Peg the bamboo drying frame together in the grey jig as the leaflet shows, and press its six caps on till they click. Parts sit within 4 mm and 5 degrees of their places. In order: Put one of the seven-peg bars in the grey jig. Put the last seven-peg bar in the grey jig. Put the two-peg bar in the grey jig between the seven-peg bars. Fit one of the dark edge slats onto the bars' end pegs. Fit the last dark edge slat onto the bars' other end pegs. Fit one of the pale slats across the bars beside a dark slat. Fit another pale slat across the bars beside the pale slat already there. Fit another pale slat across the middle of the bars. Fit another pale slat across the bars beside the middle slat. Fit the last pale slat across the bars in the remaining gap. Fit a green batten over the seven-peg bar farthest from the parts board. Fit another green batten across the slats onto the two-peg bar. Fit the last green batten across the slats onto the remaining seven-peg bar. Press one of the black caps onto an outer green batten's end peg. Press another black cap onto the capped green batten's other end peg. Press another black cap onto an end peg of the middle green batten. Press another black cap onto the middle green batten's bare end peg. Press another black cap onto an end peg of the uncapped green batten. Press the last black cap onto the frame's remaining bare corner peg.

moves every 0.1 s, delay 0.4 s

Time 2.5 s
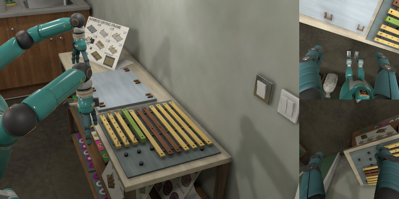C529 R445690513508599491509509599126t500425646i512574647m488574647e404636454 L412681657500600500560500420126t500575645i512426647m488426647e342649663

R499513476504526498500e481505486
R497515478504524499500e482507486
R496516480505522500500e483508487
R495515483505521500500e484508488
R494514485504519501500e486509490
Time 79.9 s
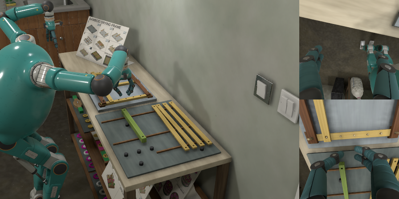C529 R469721652502600505593496537025t500479645i512521647m488520646e446671578 L341696786500600500551500414126t500575645i512426647m488426647e268658783

R539500466499501499500
R539500466498501499500e499497500
R539500466e502499503
R539499466499501499500
R539502466
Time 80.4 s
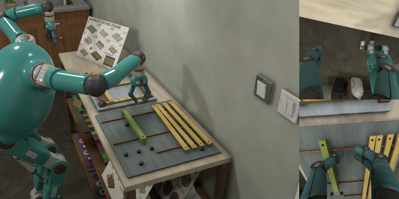C529 R491721633502600504593496536025t500479645i512521647m488520646e442669573 L341696786500600500551500414126t500575645i512426647m488426647e268658783

R538506467
R531515473499500499500
R521525483
R511526491498501499500
R504519497
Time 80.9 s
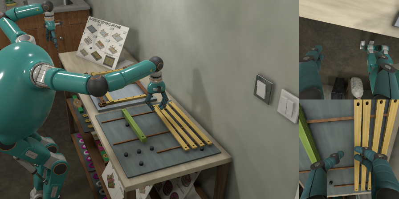C529 R513723612503600502594497535025t500479645i512521647m488520646e445671577 L341696786500600500551500414126t500575645i512426647m488426647e269658783

R501511500
hold
R500501500
hold
hold
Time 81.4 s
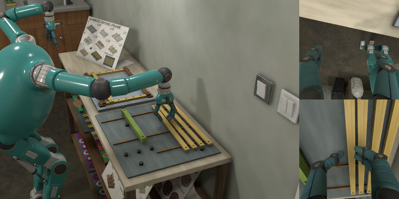C529 R517733609503600500594497534025t500479645i512521647m488520646e447676579 L341696786500600500551500414126t500575645i512426647m488426647e269658784

R500502500
R500504500
R500505501
R500505501
R500504500
R499502499
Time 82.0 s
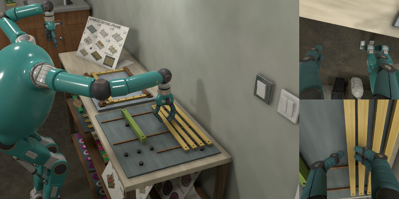C529 R517734608504600500594497534025t500479645i512521647m488520646e447676579 L341696786500600500551500414126t500575645i512426647m488426647e269658784

R496501498
R493502497
R491502497i500499500
R491501497
R498501499
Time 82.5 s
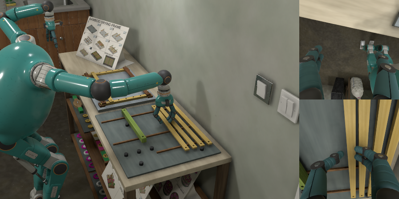C529 R516736608504600500594496534025t500479645i512521647m488521646e446676578 L341696786500600500551500414126t500575645i512426647m488426647e269658784

R505501502
R505504502m500499501
R502507501
R501506500
Rm500500499
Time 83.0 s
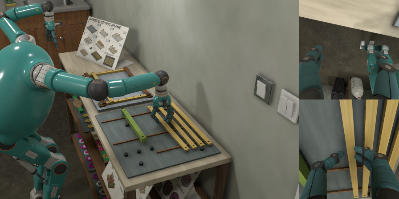C529 R515736608504600500594497534025t500479645i512520647m488521646e445675576 L341696786500600500551500414126t500575645i512426647m488426647e269658784

R500500500m500500499
Ri500501500
Rt500504500i500496500m500496500
Ri500495500
Rt500504500m500496500
Rt500499500i500495500m500501500
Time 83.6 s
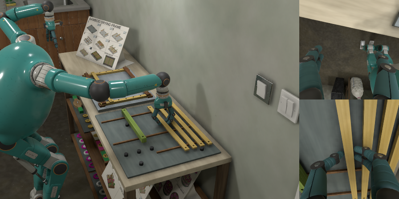C529 R516738608504600500594496534023t500479645i512520647m488520646e445676577 L341696786500600500551500414126t500575645i512426647m488426647e269658784

Rt500510496i500493497m500492497
Rt500520491i500485494m500484494
Rt500529485i500480490m500478491
R500495500t500527486
R500487500i500479490
R499474500i500479491
R497465502
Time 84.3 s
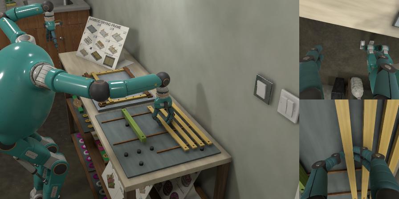C529 R516738608504600500594496534016t500483645i512515646m488517646e445676577 L341696786500600500551500414126t500575645i512426647m488426647e269658784

R489463514
R479468527
R472480536
R468492541e499493500
R466498544500499501500
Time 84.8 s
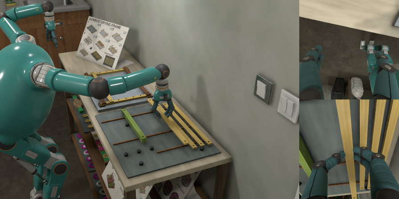C529 R514724610504600501594496534016t500483644i512515646m488517646e445672576 L341696786500600500551500414126t500575645i512426647m488426647e269658784

R466500544
R467501544
R467500543
R466500543
R467500544
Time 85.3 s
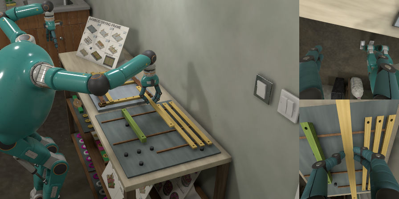C529 R497719633504600500594496535016t500483644i512515646m488517646e445670577 L341696786500600500551500414126t500575645i512426647m488426647e269658783

R467500544500500500500
R467500544e515505530
R467500543e514505531
R467499544
R466500544e512502538
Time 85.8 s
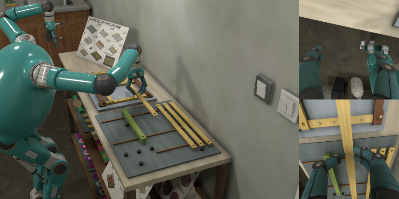C529 R479719657504600500594496535016t500483644i512515646m488517646e452675587 L341696786500600500551500414126t500575645i512426647m488426647e269658783

R467500544500499500500e510495540
R467500544e508495544
R466501543e506495545
R467499543e503494545
R467500543e500497548
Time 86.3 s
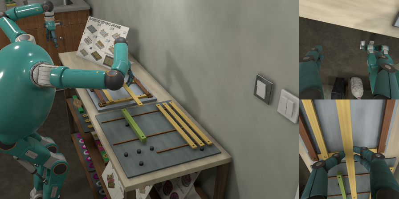C529 R461718681504600500593496535016t500483644i512515646m488517646e459675608 L341696786500600500551500414126t500575645i512426647m488426647e268657783

R467500544e497500549
R469506542e494502547
R476516533
R484525521
R492524510
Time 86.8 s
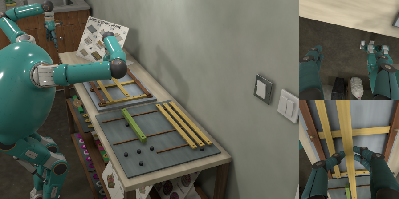C529 R442719705504600500593496536016t500483644i512515646m488517646e460674634 L341696786500600500551500414126t500575645i512426647m488426647e269658784

R497516503
R500507500
R500502500
hold
R500500500
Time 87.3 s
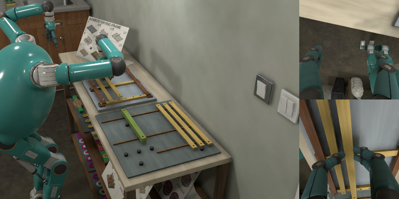C529 R434729715504600500593496536016t500483644i512515646m488517646e457679645 L341696786500600500551500414126t500575645i512426647m488426647e269658783

hold
R500503500499501500500
R500505500499503499500
R500506500
R500506500
R500507500499500500500
R500506500
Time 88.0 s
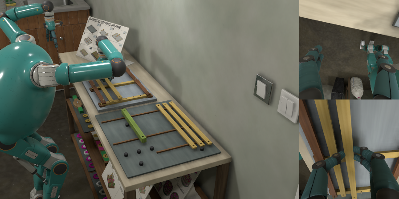C529 R434730715504600499594496535016t500483644i512515646m488517646e457680646 L341696786500600500551500414126t500575645i512426647m488426647e269658783

R500504500
hold
hold
Rt500520491i500484493m500484494
Rt500507497i500494498m500494498
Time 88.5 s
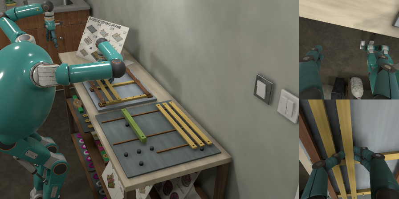C529 R434734715505600498594496533016t500483644i512515646m488517646e457681646 L341696786500600500551500414126t500575645i512426647m488426647e269658783

Rt500499500i500501500m500501500
Rt500498500i500502500m500502500
hold
hold
hold
hold
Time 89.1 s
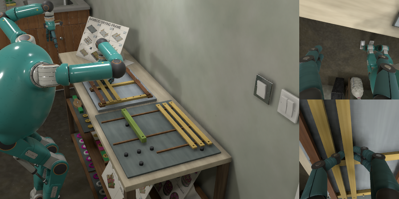C529 R434734715505600498594496533021t500480645i512518646m488519646e457681646 L341696786500600500551500414126t500575645i512426647m488426647e269658783

R500495500
R501488499
R505478494
R511473486i500502500
R522478475t500499500m500501500
R531486465t500498501
R535494461500499500500
R535498460i500501500e503495450
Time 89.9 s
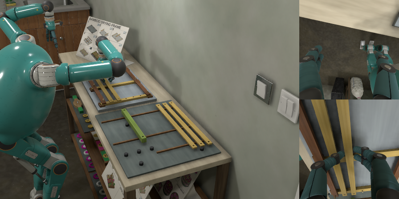C529 R437725712505600498594495533021t500481645i512518646m488519646e458677643 L341696786500600500551500414126t500575645i512426647m488426647e269658783

R536500460
R536499460500500501500
R536499460
R536501459500499500500
R536501460
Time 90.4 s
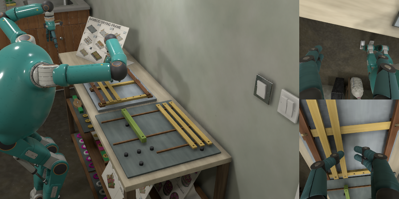C529 R455722692505600499594495534024t500479645i512520646m488520646e460674619 L341696786500600500551500414126t500575645i512426647m488426647e269659784

R536500460e489493466
R536500460500500500500e488492469
R536500460
R536501460500499500500
R536500460
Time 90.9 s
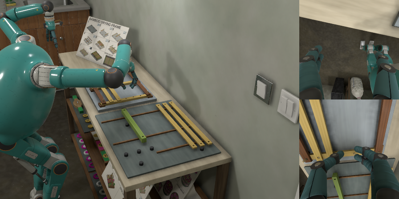C529 R475722669504600499594496535024t500479645i512520646m488520646e456673597 L341696786500600500551500414126t500575645i512426647m488426647e269658784

R536499460
R536500460
R536500460500499500500
R536500460
R536500460
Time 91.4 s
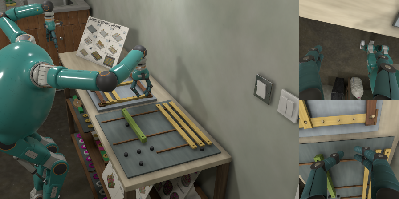C529 R493722649504600500593496536024t500479645i512520646m488520646e450671586 L341696786500600500551500414126t500575645i512426647m488426647e268658783

R536501460e501500503
R536503461500500499500e504499508
R534507463e506503510
R526519473500499500500
R516527484
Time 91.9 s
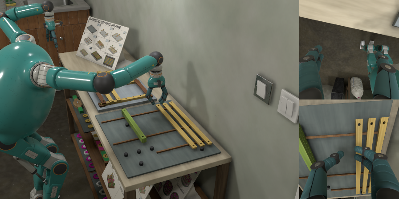C529 R512722627503600500593497537024t500479645i512520646m488520646e450671584 L341696786500600500551500414126t500575645i512426647m488426647e268657783

R508525493
R503516497500500499500
R500508500
hold
hold
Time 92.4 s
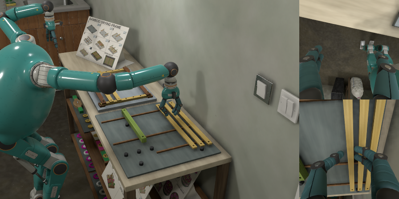C529 R526731612503600501593497537024t500479645i512520646m488520646e453675589 L341696786500600500551500414126t500575645i512426647m488426647e269658783

hold
R500501500
R501503500
R501506501
R500508500
R497506499
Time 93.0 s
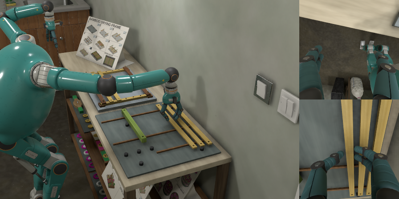C529 R526734612503600501593497537024t500479645i512520646m488520646e452676589 L341696786500600500551500414126t500575645i512426647m488426647e269658783

R494502498
R496503498
R500505500
R502504500
hold
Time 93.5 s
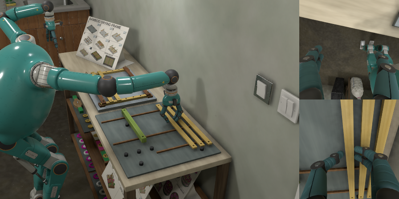C529 R525736612503600501593497537025t500479645i512520646m488520646e452677587 L341696786500600500551500414126t500575645i512426647m488426647e269658783

R500500500
hold
Rt500504500i500496500m500496500
Rt500505500
Rt500505500i500495500m500496500
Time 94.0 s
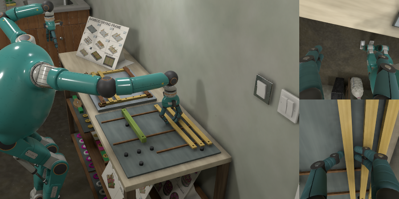C529 R525738611503600501593497537025t500479645i512520646m488520646e452677587 L341696786500600500551500414126t500575645i512426647m488426647e269658783

Rt500499500i500495500m500501500
Rt500506498i500496499m500496499
Rt500517492i500488495m500487495
Rt500527487i500482492m500480492
Rt500528486i500479491m500479491
R500499500i500479491m500479491
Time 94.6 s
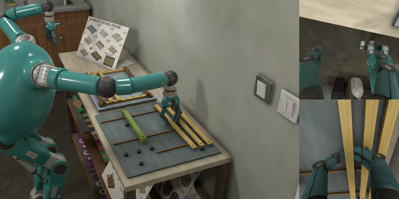C529 R525738611503600501593497537018t500481646i512517647m488518647e452677587 L341696786500600500551500414126t500575645i512426647m488426647e269658783

R500495500
R500487500
R499475500
R497466503
R489463514
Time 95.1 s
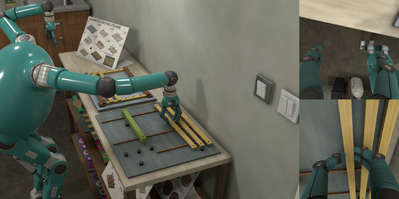C529 R525737611503600501593497537016t500484645i512516646m488517646e452677587 L341696786500600500551500414126t500575645i512426647m488426647e269658783

R479468527
R472480536
R468492541e496493495
R467499544e498496498
R467499544500500500500e501497503
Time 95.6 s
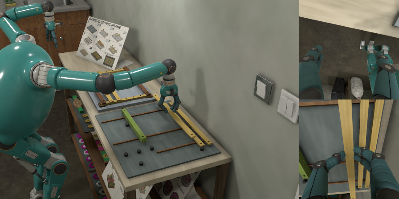C529 R519720620504600501593496537016t500484645i512516646m488517646e451671586 L341696786500600500551500414126t500575645i512426647m488426647e269658783

R466500543
R466500543
R467499544
R467500544500500501500
R467500544
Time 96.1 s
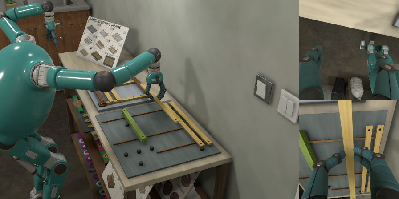C529 R503719641504600500593496537016t500484645i512516646m488517646e450669586 L341696786499600500551500414126t500575645i512426647m488426647e269658784

R467500544
R467500544
R467500543e510503531
R467500543e509502534
R467500544e508503538
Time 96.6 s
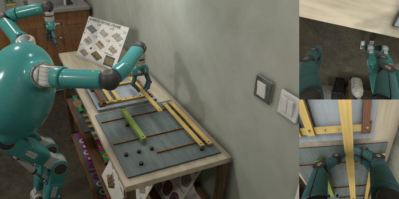C529 R484719665504600500593496537016t500484645i512516646m488517646e455672596 L341696786500600500551500414126t500575645i512426647m488426647e269658784

R468500544e506502540
R468500543e504501541
R467499543
R467501543
R468501544
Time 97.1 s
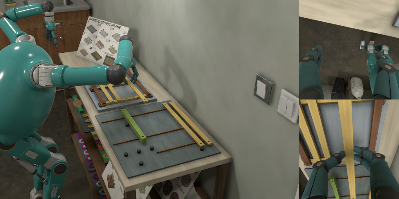C529 R465719692504600500593496537016t500484645i512516646m488517646e460674615 L341696786500600500551500414126t500575645i512426647m488426647e269658784

R469505542t500526487i500478490m500478491
R476516532
R484525521
R493523510
R497516504
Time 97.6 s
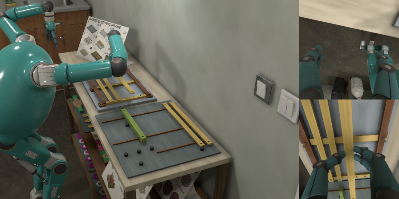C529 R449720713504600500593496537016t500484645i512516646m488517646e459675640 L341696786500600500551500414126t500575645i512426647m488426647e269658784

R499508501
hold
hold
hold
hold
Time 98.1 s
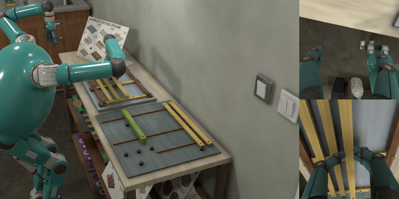C529 R444729719504600500593496537016t500484645i512516646m488517646e457680646 L341696786500600500551500414126t500575645i512426647m488426647e269658783

R500502500500501499500
R500505500499502499500
R499506500e500499500
R500507500
R500506500
R500506500
R500504500
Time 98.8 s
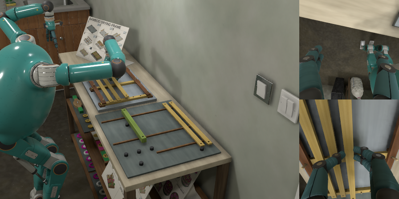C529 R444731719505600500593496536016t500484645i512516646m488517646e457680646 L341696786500600500551500414126t500575645i512426647m488426647e269658783

hold
hold
hold
Rt500513495i500488496m500489496
Rt500501500i500499500m500499500
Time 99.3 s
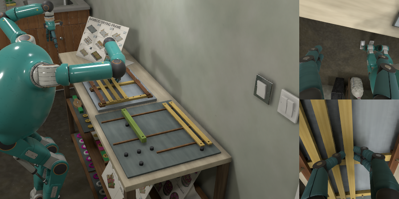C529 R444734719505600500593496536016t500484645i512516646m488517646e457681646 L341696786500600500551500414126t500575645i512426647m488426647e269658783

Rt500499500i500501500m500501500
Rt500498500i500503500m500503500
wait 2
Rt500499499
hold
R500497500
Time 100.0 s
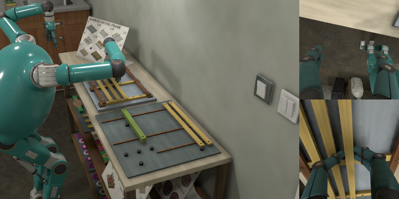C529 R444733719505600500593496536022t500480645i512519647m488520646e457681646 L341696786500600500551500414126t500575645i512426647m488426647e269658784

R500492500
R500483500
R500473500t500499501i500501500
R500472500
R500479500
R500488500
hold
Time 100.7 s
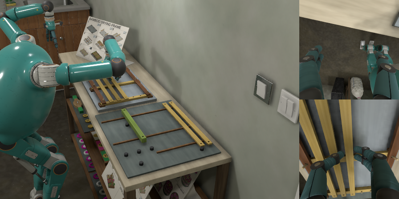C529 R444726719505600500593496536023t500480645i512520647m488520646e457678646 L341696786500600500551500414126t500575645i512426647m488426647e269658784

hold
hold
B499498503
B497492511
B495484523
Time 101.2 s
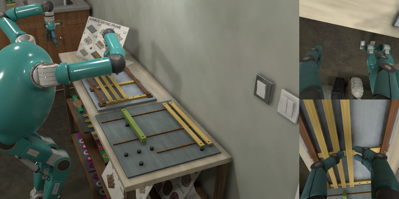C529 R444720719505600500593496536024t500479645i512520647m488520646e457675647 L341696786500600500551500414126t500575645i512426647m488426647e269658784

B493477534
B491472541
B490469544
B490469544
B491472541
B493477534
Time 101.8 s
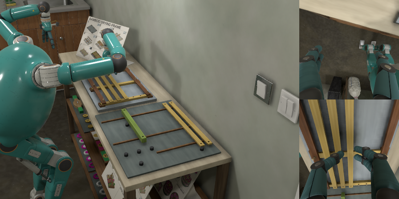C529 R441720720505600500590496544024t500479645i512520647m488520646e460675650 L331696777500600500559500419126t500575645i512426647m488426647e260658768

B495484524
B497492512
hold
hold
hold
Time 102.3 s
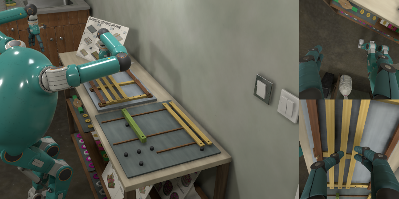C529 R436720720505600501583496556024t500479645i512520647m488520646e464675654 L320696762500600500569500428126t500575645i512426647m488426647e250658743

hold
hold
hold
hold
R504500496
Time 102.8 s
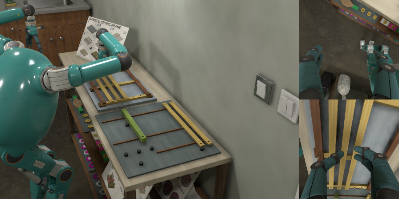C529 R435720721505600501582496557024t500479645i512520647m488520646e465675654 L319696762500600500570500429126t500575645i512426647m488426647e249658742

R509500491
R516500483
R524500475500501500500
R531501467500502500500
R535501463500502500500
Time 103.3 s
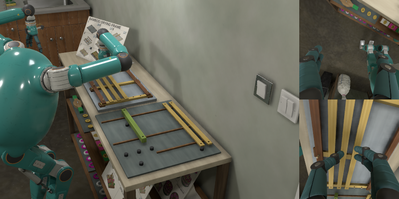C529 R437720719505600501582496557024t500479645i512520647m488520646e466675652 L319696762500600500570500429126t500575645i512426647m488426647e249658742

R537501461500502500500
R537500461500502500500e510495451
R537500461499502500500
R537500461499503500500
R537501461
